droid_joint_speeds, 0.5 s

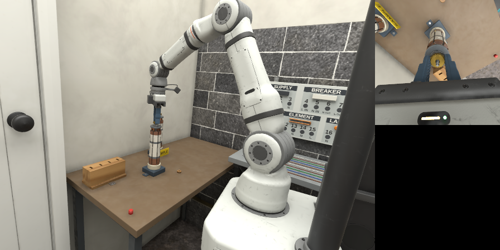R joints 17 21 101 0 59 -64, 549 -150 255, 0 0 -100, -73 68 0, 26. Torso joints 449. Base. Camera 42 585 450, 42 -88 -23, -89 -45 9

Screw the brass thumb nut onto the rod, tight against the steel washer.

[0.00, 0.00, 0.00, 0.00, 0.00, 2.07, 0.80, 0.000, 0.000, 0.000, 0.000]
